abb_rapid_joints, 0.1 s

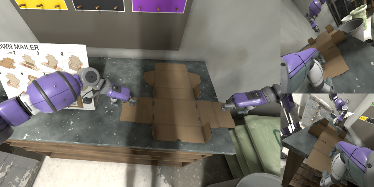R joints 41 57 -18 62 101 -84 -101, 407 -431 29, 1 5 -100, 18 98 6, 30, tips 16 16 107, 16 78 107, 6 43 74, -10 40 66. L joints 69 38 -69 88 91 -56 -58, 454 65 29, 0 -5 -100, 1 100 -5, 31, tips 16 -15 107, 16 -79 107, 6 -44 75, -10 -40 66. Torso joints 461. Base. Head -2 54. Camera 146 -2 558, 58 -2 -81, -3 -100 0
T_ROB_R: MoveAbsJ [41.0,57.2,-18.0,61.6,101.1,-84.3,-100.8], vmax, fine, tool0;
T_ROB_R: g_MoveTo 30.0;
T_ROB_R: Set_thumb [15.9,15.8,107.2];
T_ROB_R: Set_index [15.9,78.3,107.2];
T_ROB_R: Set_middle [6.0,43.3,74.5];
T_ROB_R: Set_ring [-10.2,40.2,66.0];
T_ROB_L: MoveAbsJ [69.5,38.1,-68.6,87.5,90.7,-55.8,-57.7], vmax, fine, tool0;
T_ROB_L: g_MoveTo 30.8;
T_ROB_L: Set_thumb [16.2,-15.3,107.4];
T_ROB_L: Set_index [15.8,-78.5,107.5];
T_ROB_L: Set_middle [6.3,-43.6,74.6];
T_ROB_L: Set_ring [-10.1,-40.1,66.4];
Set_torso [460.7];
Set_base [0.0,0.0,0.0];
Set_head [-1.6,54.3];

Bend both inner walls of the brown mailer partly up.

T_ROB_R: MoveAbsJ [41.2,55.8,-18.5,60.1,100.2,-83.5,-101.8], vmax, fine, tool0;
T_ROB_R: g_MoveTo 30.1;
T_ROB_R: Set_thumb [16.0,15.9,107.2];
T_ROB_R: Set_index [15.8,78.4,107.3];
T_ROB_R: Set_middle [6.0,43.4,75.1];
T_ROB_R: Set_ring [-10.4,40.2,66.5];
T_ROB_L: MoveAbsJ [68.6,37.3,-68.7,86.1,90.5,-55.1,-58.9], vmax, fine, tool0;
T_ROB_L: g_MoveTo 30.9;
T_ROB_L: Set_thumb [16.1,-15.3,107.4];
T_ROB_L: Set_index [15.5,-78.6,107.5];
Set_base [0.1,-0.1,0.0];
